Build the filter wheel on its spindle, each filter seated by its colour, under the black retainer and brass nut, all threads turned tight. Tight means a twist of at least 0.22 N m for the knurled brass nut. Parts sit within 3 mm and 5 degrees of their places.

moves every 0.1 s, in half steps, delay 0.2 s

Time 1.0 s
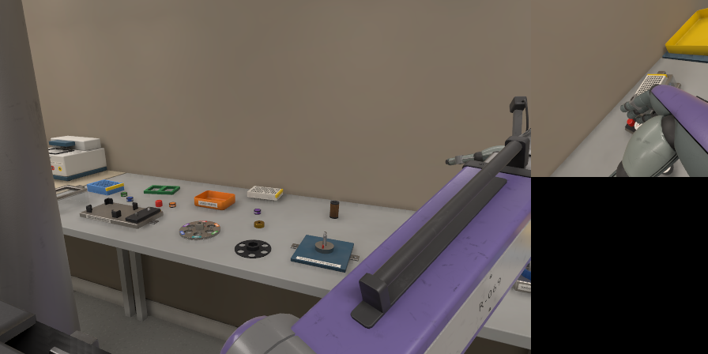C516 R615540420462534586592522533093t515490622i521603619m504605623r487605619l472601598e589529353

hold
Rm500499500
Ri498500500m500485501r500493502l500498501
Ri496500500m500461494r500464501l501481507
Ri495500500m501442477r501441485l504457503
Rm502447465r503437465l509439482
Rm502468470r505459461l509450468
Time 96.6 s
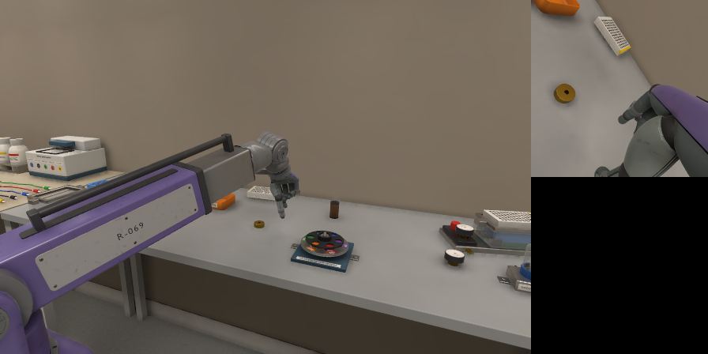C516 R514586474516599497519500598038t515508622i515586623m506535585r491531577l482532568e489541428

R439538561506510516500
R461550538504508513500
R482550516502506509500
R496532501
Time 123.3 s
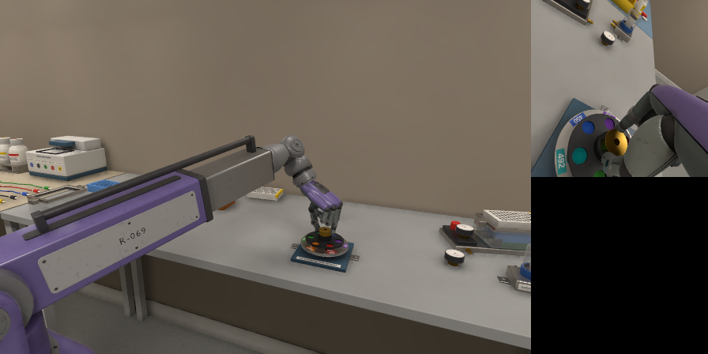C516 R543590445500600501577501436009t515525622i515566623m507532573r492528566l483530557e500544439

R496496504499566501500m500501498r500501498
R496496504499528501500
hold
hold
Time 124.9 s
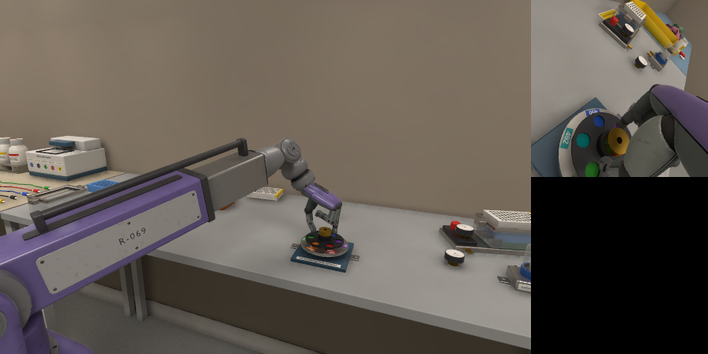C516 R542590446499600499600501492021t515519622i515576623m507533574r492529570l483530560e496544431

R500498497501384499500m499502507r500501503
R500496497501386499500r500501503l500501502
R501496499503386500500m500501503r499501503l500501502
R501498499501386501500m500501502r499501503l500501502
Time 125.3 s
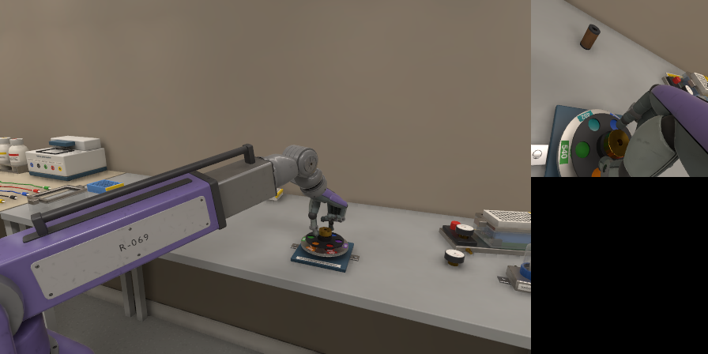C516 R541590446500600499575501566022t515519622i515576623m507535584r492530574l482531566e501544413

R501498499501386501500l500501502
R501496499503392500500r500500501
R501496499504428502500l500500502
hold
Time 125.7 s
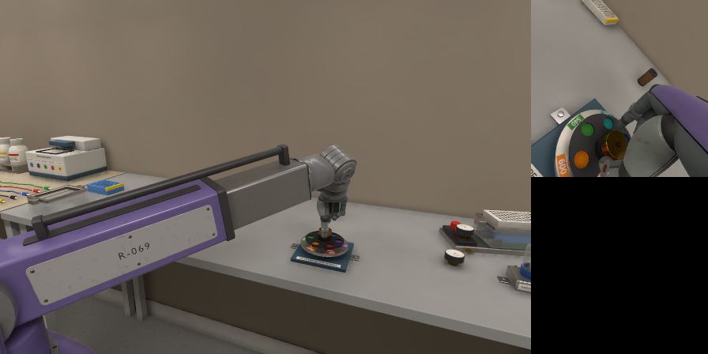C516 R542590446500600499507501600022t515519622i515576623m506536586r491531578l482532569e519544407

hold
hold
R499498499500502500500t500504500i500493500
R500498497500504500500t500507500i500489500
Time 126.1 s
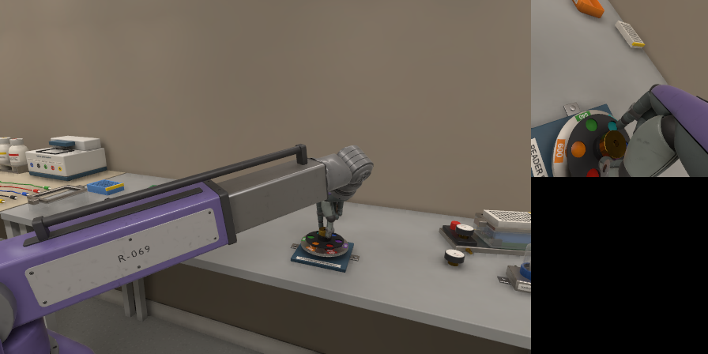C516 R542590446500600500486500599022t515519622i515576623m506536587r491531578l482532570e527544407

R500498497500510500500t500510500i501487499
R500498497500518500500t500511500
R499498499500538500500t500502499i500497500
R499500499500560500500t501509497i501490498m500499498r500499497l501500499
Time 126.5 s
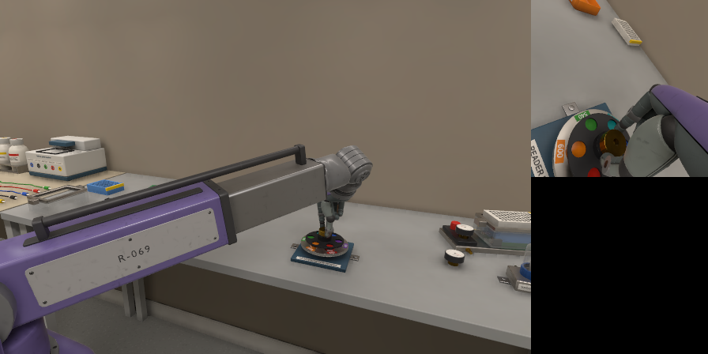C516 R542590446500600500491500600013t515524623i516567623m506536587r491531578l482532570e527544407

R499500499499582499500t503516494i502483496m500498496r500499496l502499496
R499500499499598499500t503518494i502481495
R499498499500604500500t503518494i502480495m500498496r500499496l502499496
R499498499501608499500m500498496r500499496l501499496
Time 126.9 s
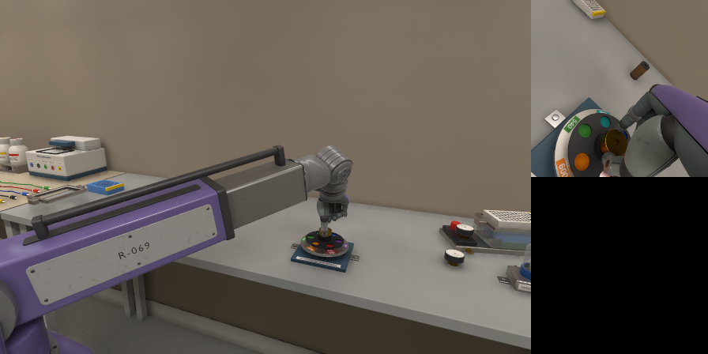C516 R542590446499600499536501593011t514525622i516566623m506535584r491531576l482531568e517544406

R497498500499608499500t504517495m500498496r500499496
R497498500499608499500i503480495m500499496r500499496l501500496
R497498500499608499500t504516495m500499496r500499496l501500496
R497498500499608499500m500499496r500499496
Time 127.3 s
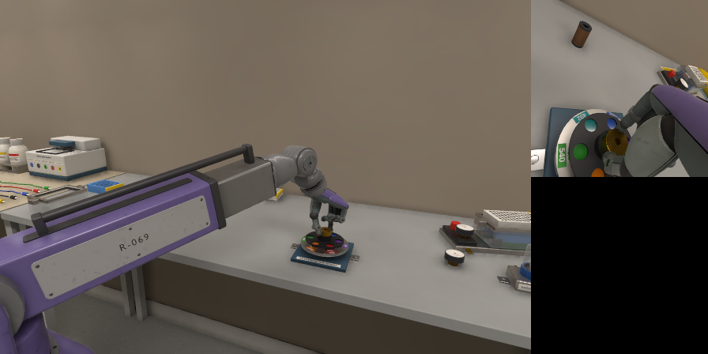C516 R542590446499600500590501544009t514526622i515567623m506533580r491530572l483530563e501544413

R497498500497608500500m500499496r500499496l500500497
R497498500497610500500m500499496r500499496
R497498500497608500500
R496498501499610501500m500500497r500500497l500501499
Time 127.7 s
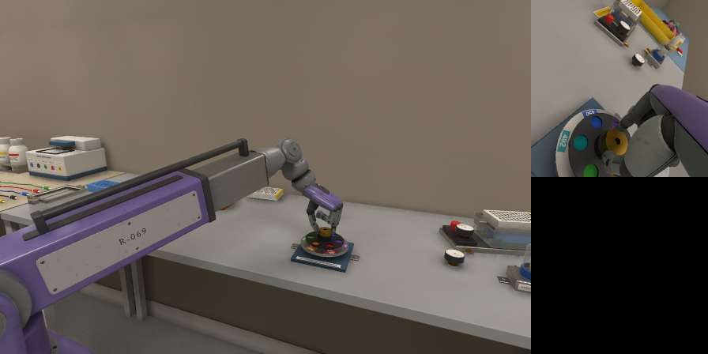C516 R542590446500600501595501470008t515527622i515567623m507532575r492528568l483530558e496544430

R496498501499608501500
R497498503499602501500
R497498503499566501500m500501498r500501497
hold
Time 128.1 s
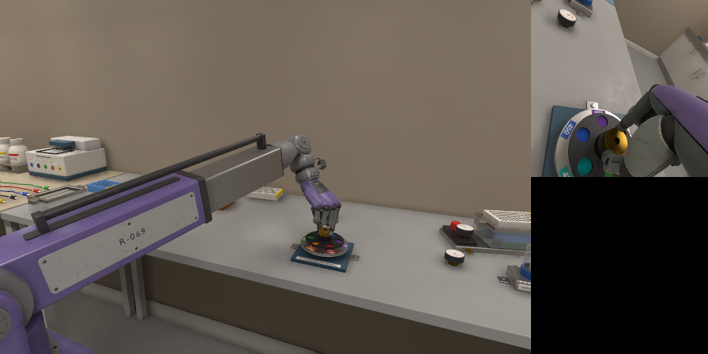C516 R542590445501600501549500413008t515527622i515568623m507532572r492528566l483531557e506544448

hold
R497498503500500503500
hold
Rt501508498i501489498r500500499
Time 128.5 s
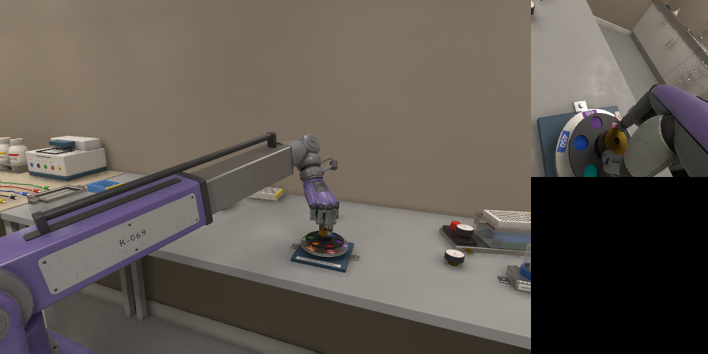C516 R542590445501600500530500405009t515527622i515568623m507533571r492529564l483531556e512544453

R496498504501496501500t500499500i500499500r500500501l500500501
R496498504501484501500i500501500r499500500l500500501
R494498503501464501500r500500499l501500500
R496498501500436500500t500498500i500499500r500500499l500500499
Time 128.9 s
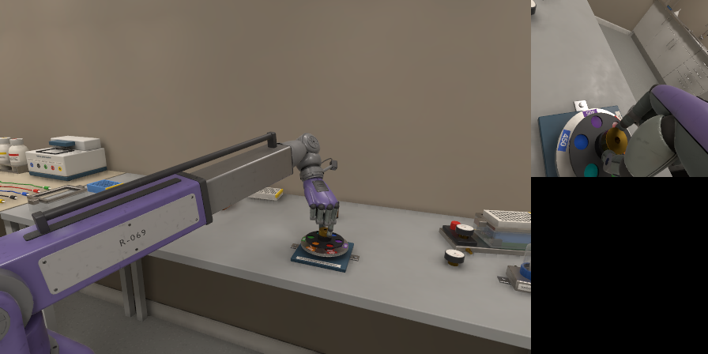C516 R542590446501600500532500405010t516527622i515570623m507533571r492529565l483531556e512544453

R499498501500410500500t500498500i500499500m500500501r501500500l500500501
R499498501500392500500t500495500i501503500m500500502r500500501
R497498500500386500500t500495500i501504499m500500506r500501507l500500508
R499498499500386500500t500495500i501504499m500500508r499501506l500500505
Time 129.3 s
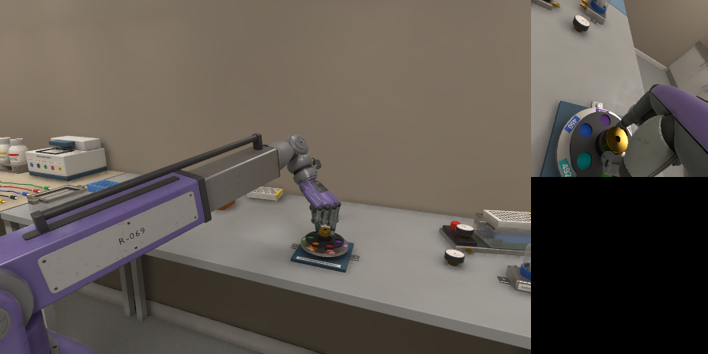C516 R542590446500600500572500430013t515525621i514573623m507533571r492529565l483531556e504544446

R500498497500388500500i500502499m500502509l500500507
R500498497501386499500r500501503l500499506
R500498497501386499500i500499501m499503508r500501503l500500506
R500498497503386500500m500501503r500501503
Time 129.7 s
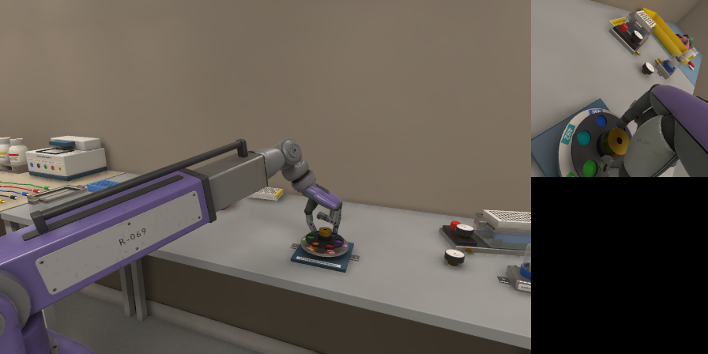C516 R542590446499600499600501502021t515520621i515577622m507534580r492530571l482531563e496544428

R500498497503386500500m500501503r499501503
R500496497503388500500m500501502r500501503l500501502
R501496499503386500500l500501502
R501498499503386500500l500501502
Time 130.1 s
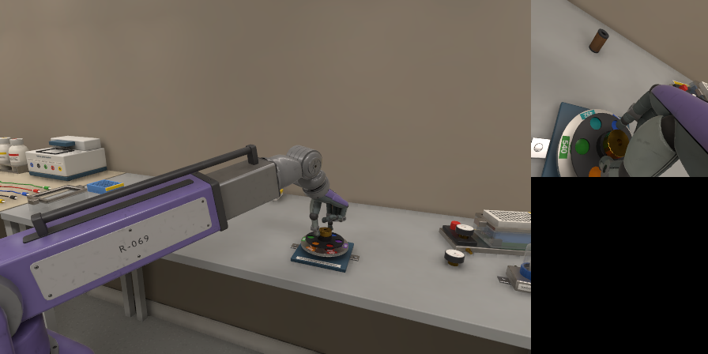C516 R541590446500600499569501573021t515519621i515576623m507535585r491531576l482531568e503544411

R501498499501386501500r500500501l500501502
R501496499501408501500
R501496499501450501500
hold
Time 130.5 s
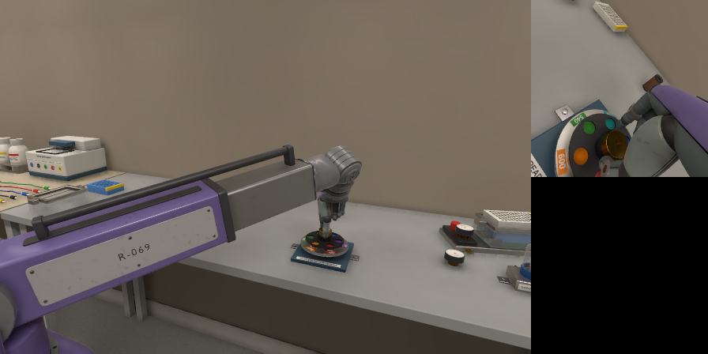C516 R542590446500600499499501600022t515519621i515576623m506536586r492532578l482532570e521544407

hold
hold
R499498499500502500500t500502500i500490499
R500498497500504500500t499506501i500487499
R500498497500510500500t500509500i501485498
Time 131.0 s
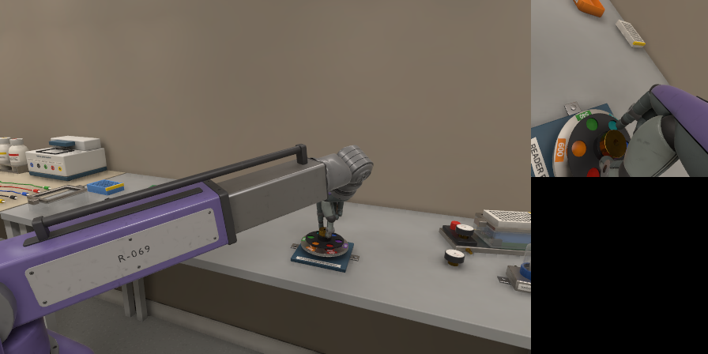C516 R542590446500600500486500599022t515519621i515576623m506536586r492531578l482532570e528544407

R501500499500518500500t500511500i501495499
R500500500501538499500t500503499r500500499
R499500499500560500500t501510497i501489498m500499497r500499496l501499498
R497500500500582500500t502516494i502482496m500498496l502499496
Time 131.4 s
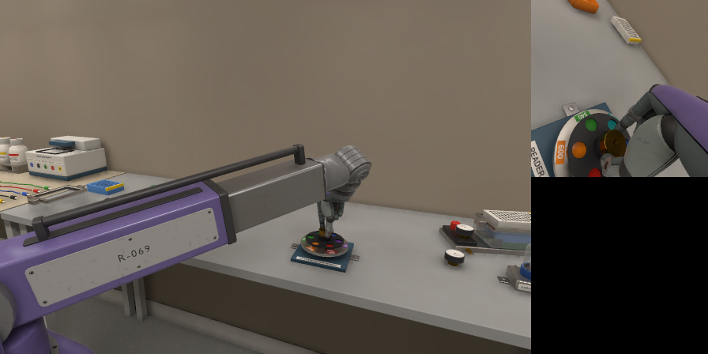C516 R542590446500600499493501600014t515523622i516568623m506536586r492531578l482532570e526544407

R499498499500598500500i502482496m500498496r500499496
R499498499500606497500t503516495i502482496m500498496r500499496l502500496
R499498499500608497500m500498496r500499496l502499496
R499498499499608499500t504515496m500499496r500499496
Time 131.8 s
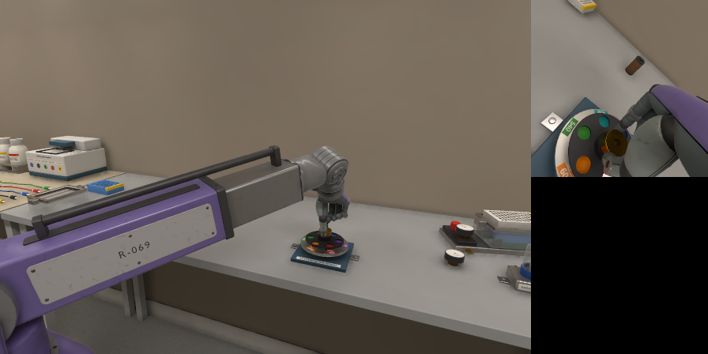C516 R542591446499600500544501590011t514525621i516566623m506535583r492531575l483531567e512544407

R499498499499608499500m500499496r500499496l501499496
R497498500499608499500m500499496r500499496l500500497
R496498498499608499500m500499496r500499496l500500497
R497498500499610499500m501499496r500499496l500500498
